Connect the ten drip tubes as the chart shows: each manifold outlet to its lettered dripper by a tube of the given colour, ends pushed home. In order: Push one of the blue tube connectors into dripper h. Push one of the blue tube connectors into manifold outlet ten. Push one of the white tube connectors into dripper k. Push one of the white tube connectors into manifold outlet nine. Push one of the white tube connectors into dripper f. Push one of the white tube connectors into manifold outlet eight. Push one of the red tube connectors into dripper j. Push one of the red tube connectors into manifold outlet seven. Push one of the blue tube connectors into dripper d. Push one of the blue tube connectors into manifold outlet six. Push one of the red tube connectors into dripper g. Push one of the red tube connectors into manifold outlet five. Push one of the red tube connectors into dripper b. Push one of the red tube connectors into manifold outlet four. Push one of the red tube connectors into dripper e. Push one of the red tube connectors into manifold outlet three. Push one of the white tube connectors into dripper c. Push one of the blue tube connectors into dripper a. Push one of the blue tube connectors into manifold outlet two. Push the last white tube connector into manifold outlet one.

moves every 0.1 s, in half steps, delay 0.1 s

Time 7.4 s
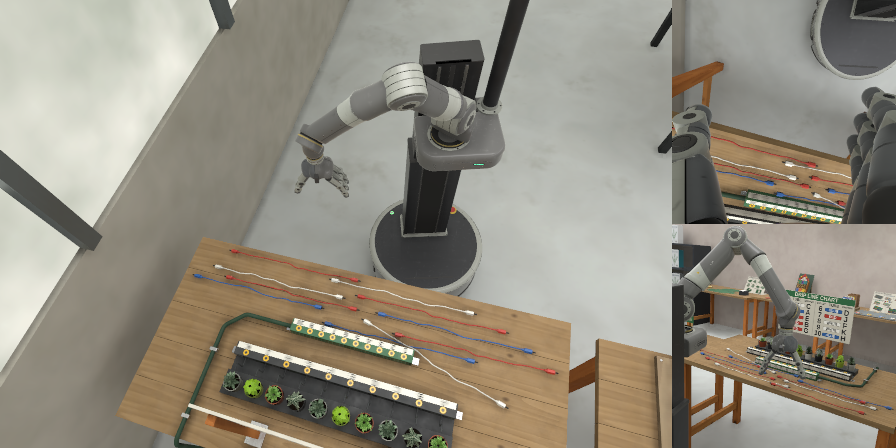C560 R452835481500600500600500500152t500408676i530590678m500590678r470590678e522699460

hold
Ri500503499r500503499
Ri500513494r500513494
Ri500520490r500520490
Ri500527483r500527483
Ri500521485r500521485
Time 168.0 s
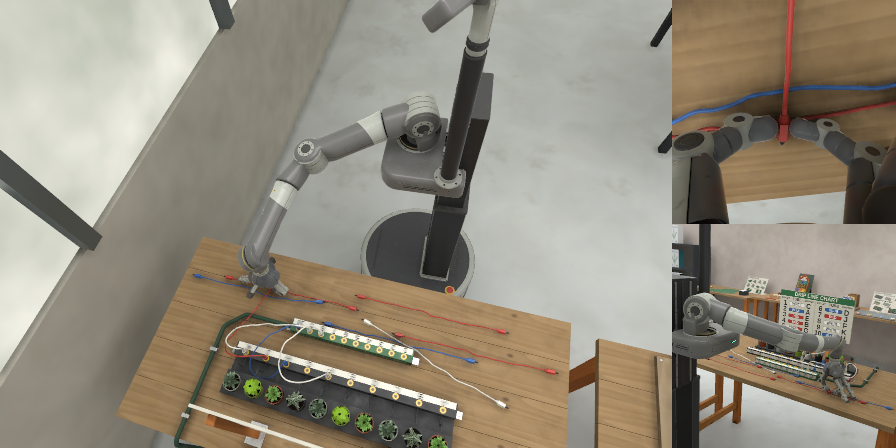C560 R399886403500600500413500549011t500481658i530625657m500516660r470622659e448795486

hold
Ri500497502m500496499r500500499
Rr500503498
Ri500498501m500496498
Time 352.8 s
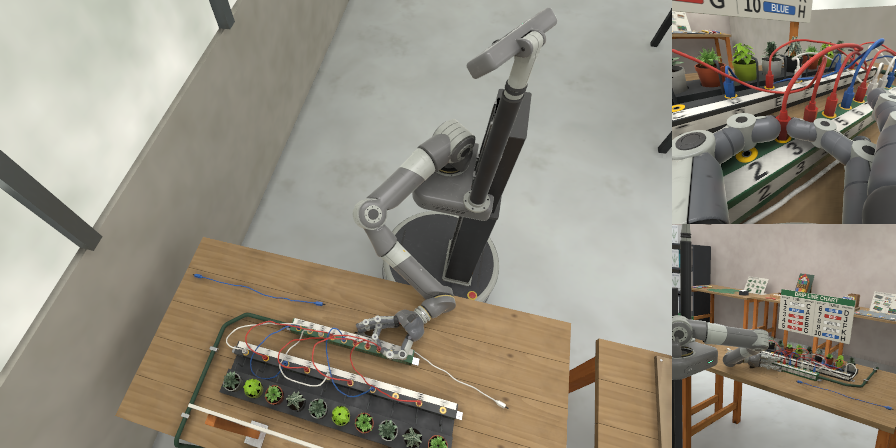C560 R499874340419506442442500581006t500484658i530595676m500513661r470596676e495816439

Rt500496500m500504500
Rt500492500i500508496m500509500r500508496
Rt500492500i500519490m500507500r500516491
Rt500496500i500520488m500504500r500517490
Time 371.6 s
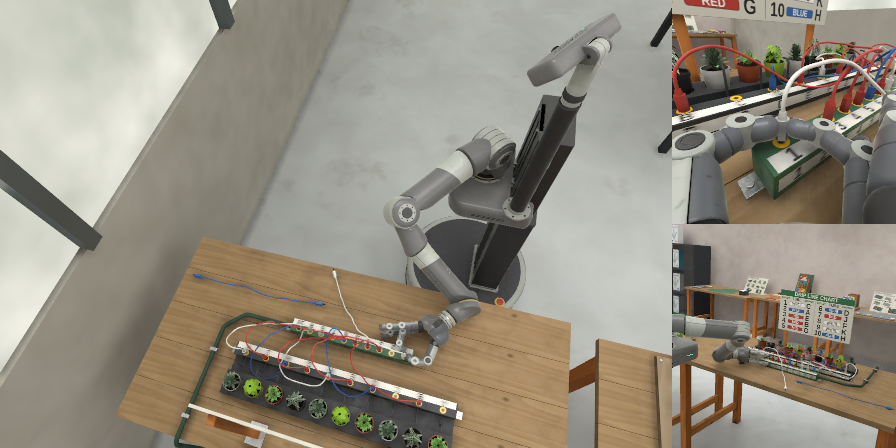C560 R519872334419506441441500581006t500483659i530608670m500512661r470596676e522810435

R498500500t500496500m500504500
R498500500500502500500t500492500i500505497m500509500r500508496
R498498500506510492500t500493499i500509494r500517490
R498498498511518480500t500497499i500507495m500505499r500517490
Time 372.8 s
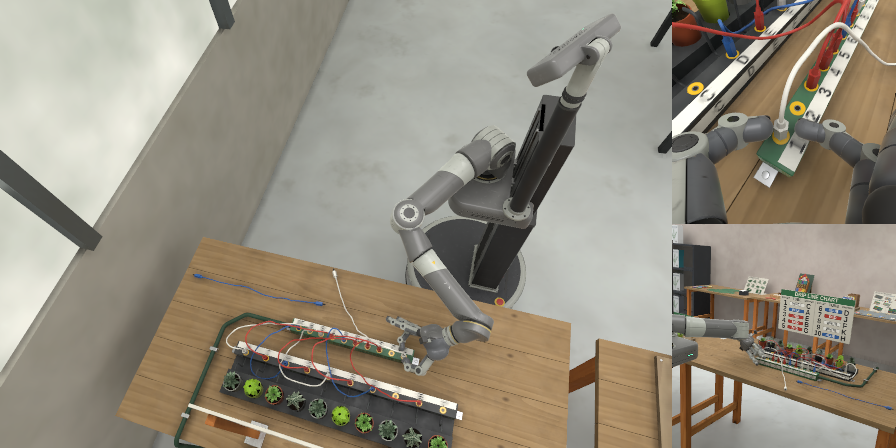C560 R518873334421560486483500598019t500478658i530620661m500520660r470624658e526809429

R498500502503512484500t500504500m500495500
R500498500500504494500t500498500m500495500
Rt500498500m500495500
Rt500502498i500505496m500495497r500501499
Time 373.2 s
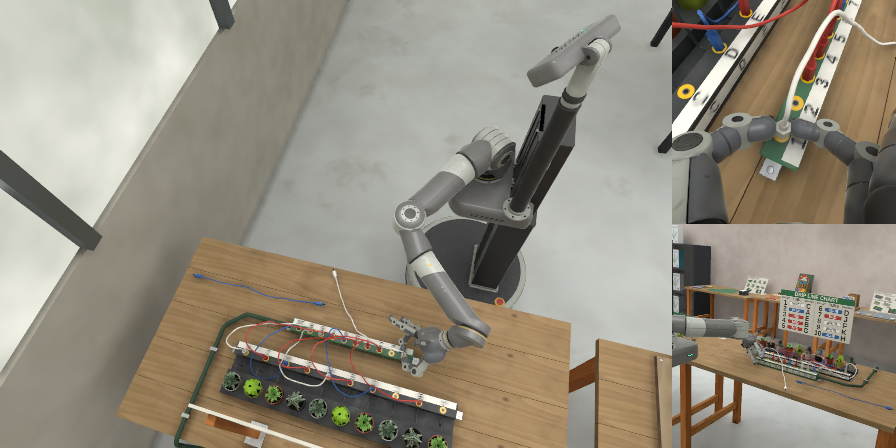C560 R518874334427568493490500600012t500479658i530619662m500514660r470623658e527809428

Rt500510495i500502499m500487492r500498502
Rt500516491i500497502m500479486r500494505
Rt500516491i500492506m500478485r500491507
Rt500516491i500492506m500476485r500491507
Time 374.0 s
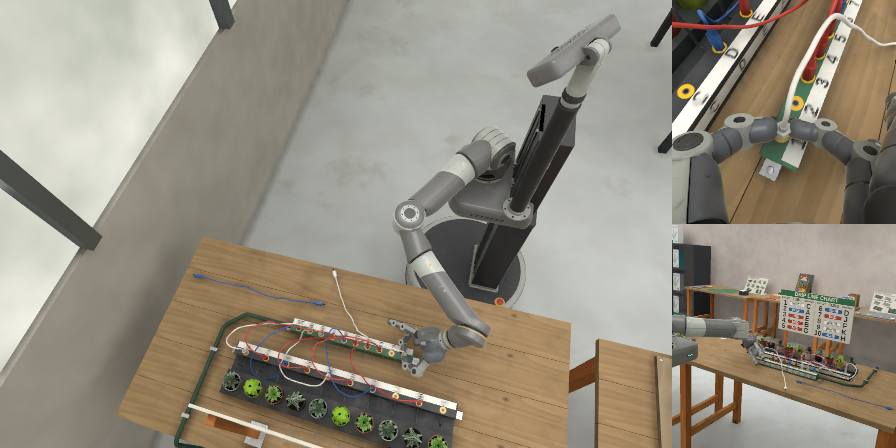C560 R517874334427568492490500599007t500483657i530607670m500513659r470608670e527809428

Ri500492505r500498501
Ri500494503r500494503
hold
Rr500495503
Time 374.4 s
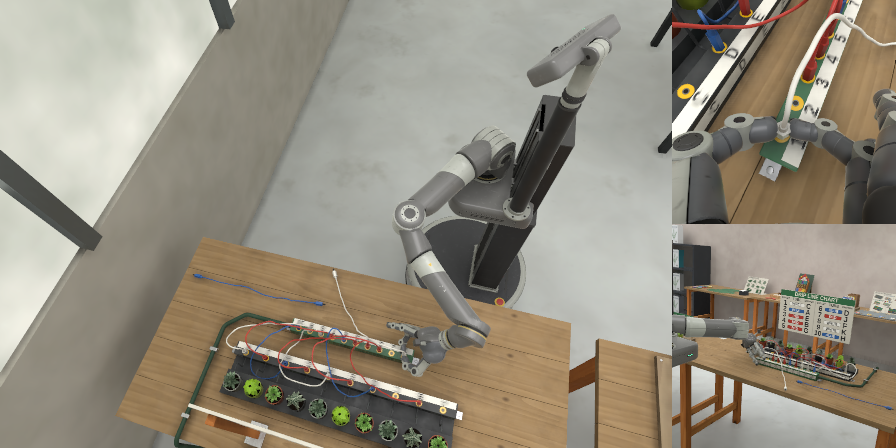C560 R517874334427568492490500599007t500483657i530599675m500513659r470603673e527809428

Ri500497501r500495503
hold
R502496500i500496501r500498501
R502494500
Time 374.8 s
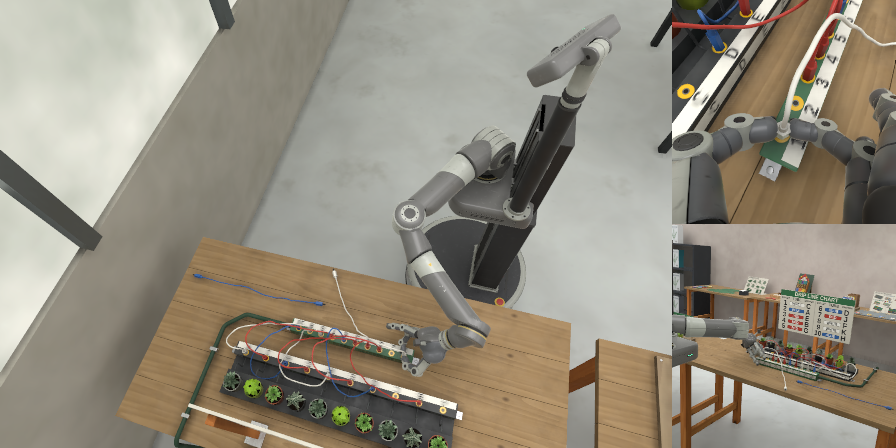C560 R518874334427568492490500599007t500483657i530596676m500513659r470598675e527809428

R500482500500498500500
R500466496500496500500e494486506
R498446492500494500500e494480506
R496428488500492500500e492470508
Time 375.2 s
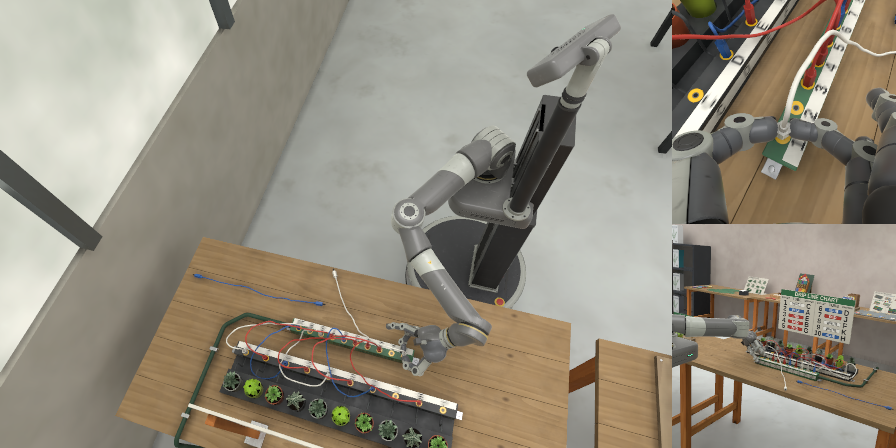C560 R517867333427568490487500599007t500483657i530594676m500513659r470599675e526806429

R493410484500488500500e490456508
R493398480500484500500e490452512
R493388476500482500500e492452512
R493386476500482500500e494458510
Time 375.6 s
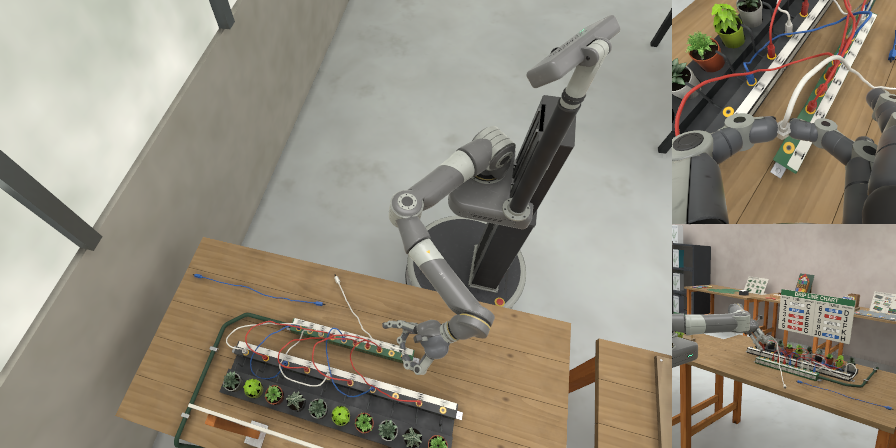C560 R516844329429568482475500597007t500483657i530594676m500513659r470599675e524796431

R491392474498482500500e498464504
R487402464498484502500e504468500
R484418451498482502500e512478488
R482436433498482502500e521492473
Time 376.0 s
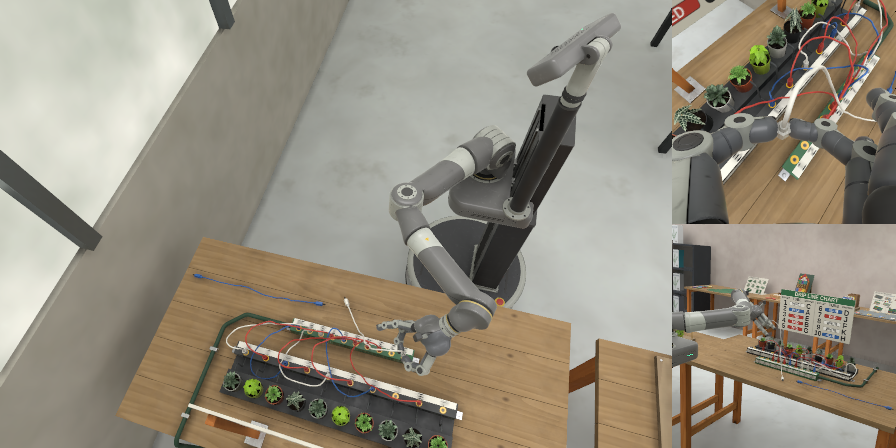C560 R514825322431568474464500593007t500483657i530594676m500513659r470599675e524790431

R479464427498484502500e525502469
R482500431498486504500e525514467
R484534443498488504500e517524477
R489566462496492502500e506536488
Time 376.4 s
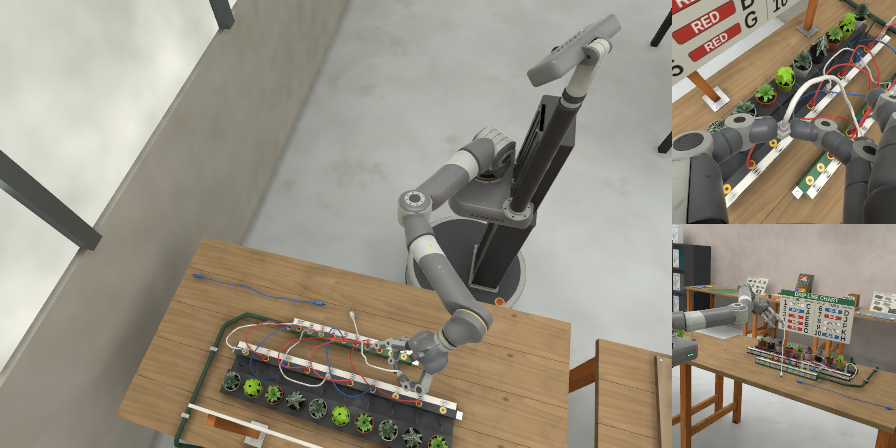C560 R510821305434567466454499589007t500483657i530594676m500513659r470599675e531791423

R495592480e496550500
R498610494e492556504
R500618500
R500616502e496558506
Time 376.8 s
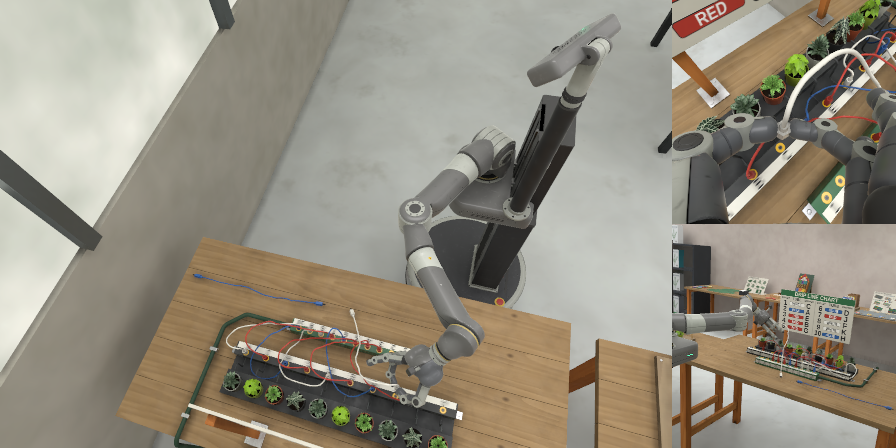C560 R509840302434567465453500588007t500483657i530594676m500513659r470599675e531799423

R502604500e500556506
R502592500e504544500
R502574502e504534500
R502552502e502526504
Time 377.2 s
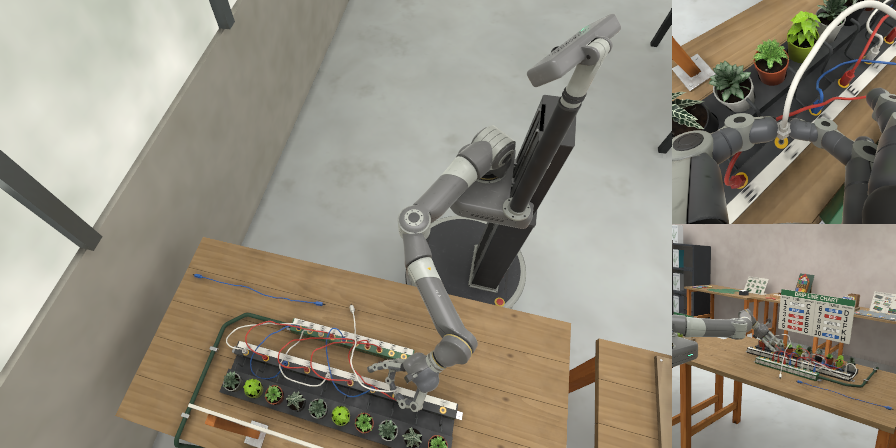C560 R509862302434566464453500588007t500483657i530594676m500513659r470599675e531810423

R502536502500498500500
R500520500
R500510500
R502504502
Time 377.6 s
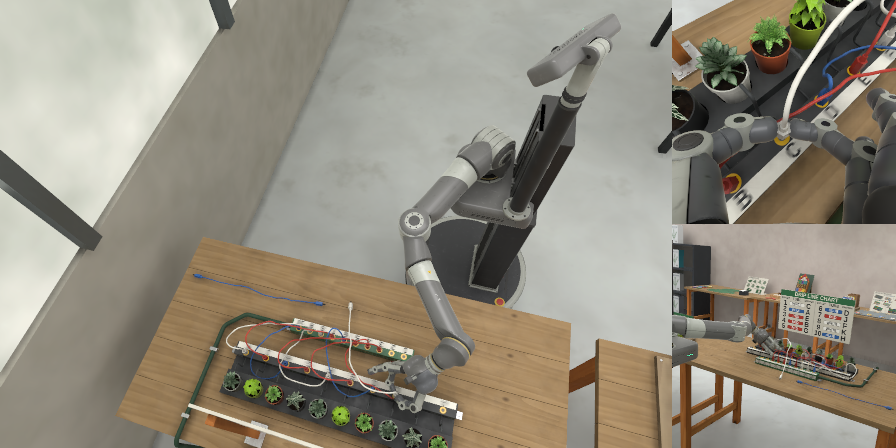C560 R509869302434566464452500588007t500483657i530594676m500513659r470599675e532814423

hold
hold
hold
hold
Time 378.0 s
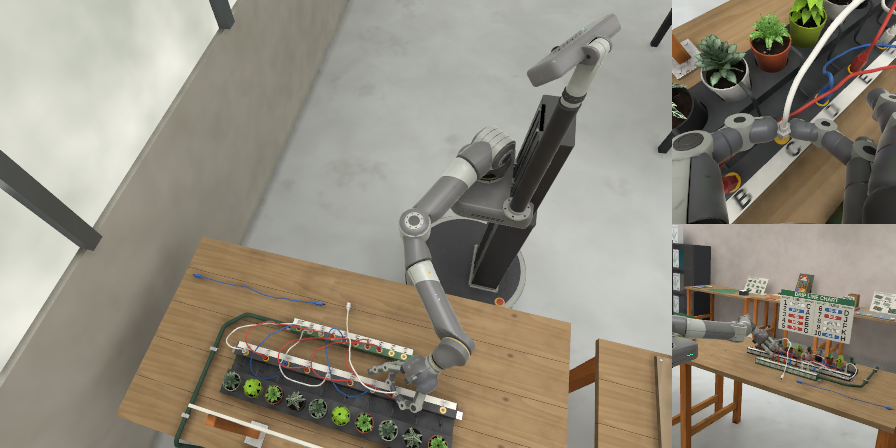C560 R509870302435566464452500588007t500483657i530594676m500513659r470599675e532814423

R500504500
R500508500
R500510502
R500510502
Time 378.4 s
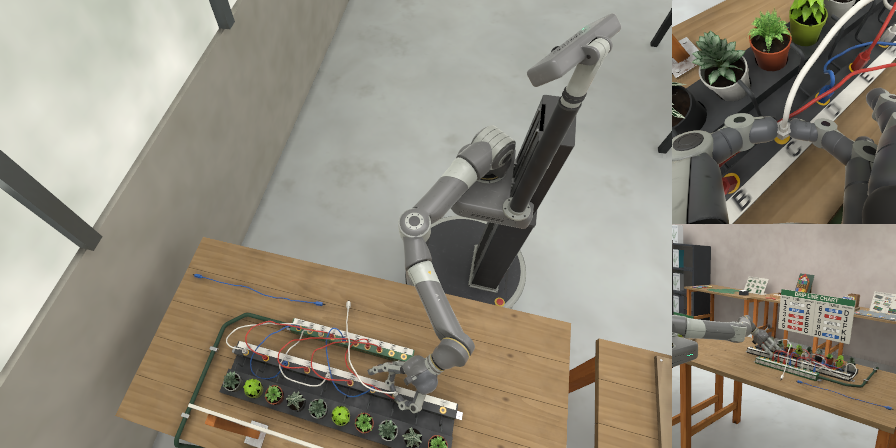C560 R509871302435566464452500588007t500483657i530594676m500513659r470599675e532815423

R500512500
R502512500
R502508500
hold
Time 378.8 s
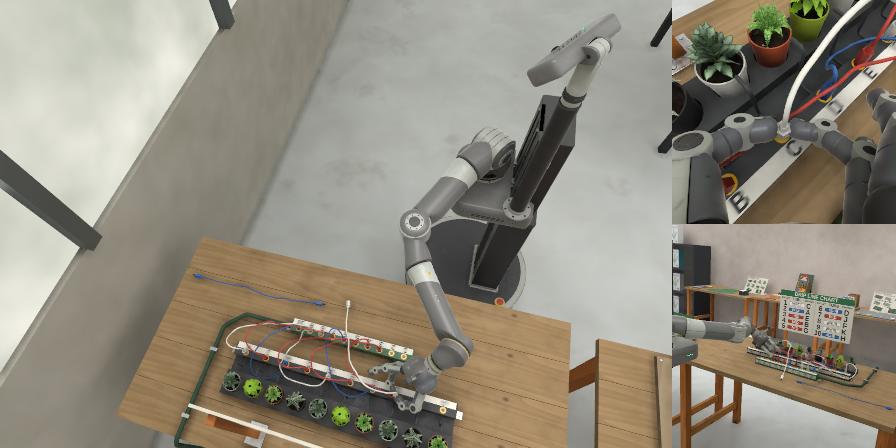C560 R509873302435566464452501588007t500483657i530594676m500513659r470599675e532816423

hold
hold
R500506500
R500510500
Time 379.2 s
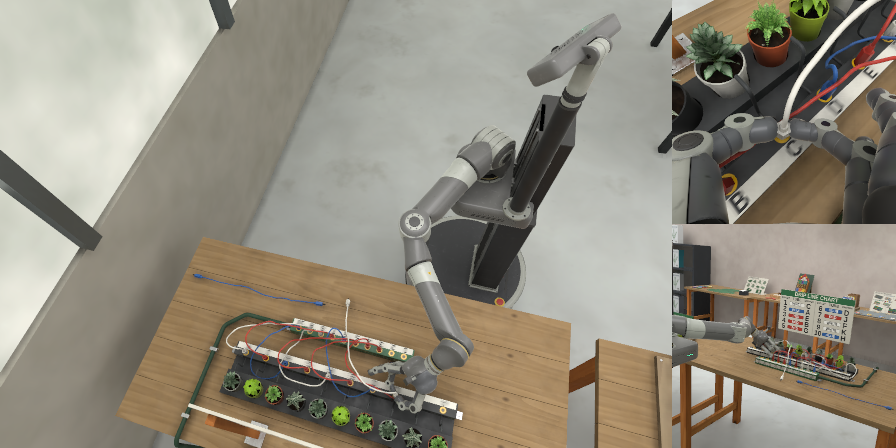C560 R509873302435567464452501588007t500483657i530594676m500513659r470599675e532816423

R502514500
R502516502
R500518502
R500522502
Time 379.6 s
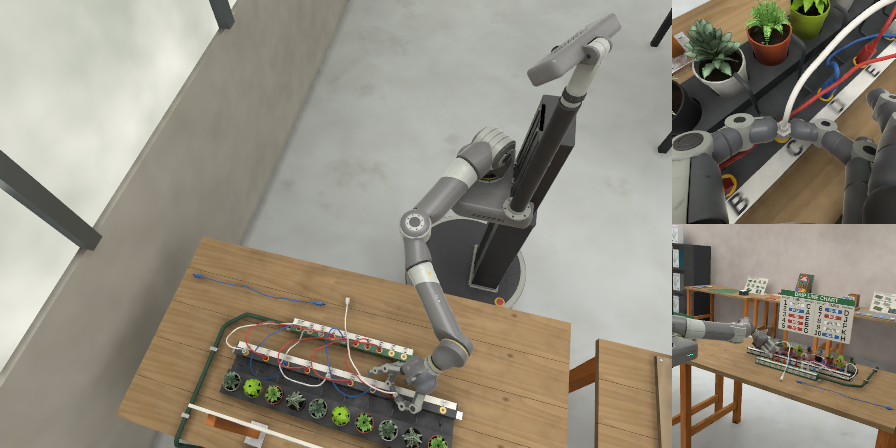C560 R509874302435566463452501588007t500483656i530594676m500513659r470599675e532816423

R502524502
R502528502
R502528502
hold
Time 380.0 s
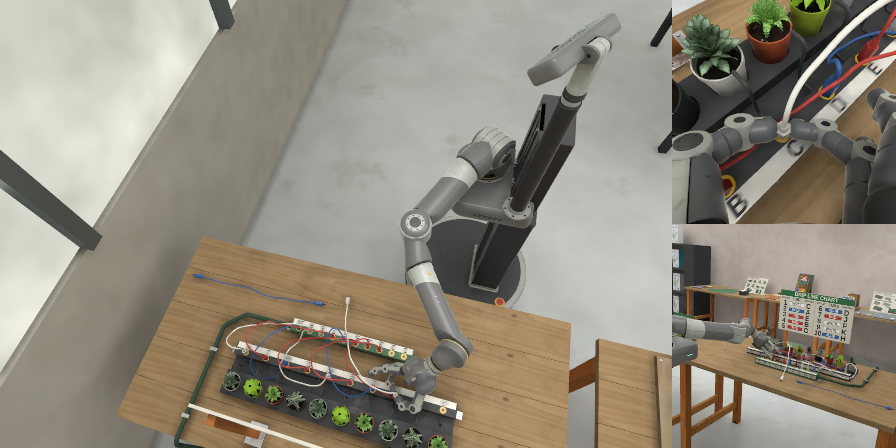C560 R509875302435566464452501588007t500483656i530594676m500513659r470599675e533816423

hold
hold
R502510502t500513493i500503499m500478486r500502499
R502500502t500503498i500512494m500492494r500512493e498502502
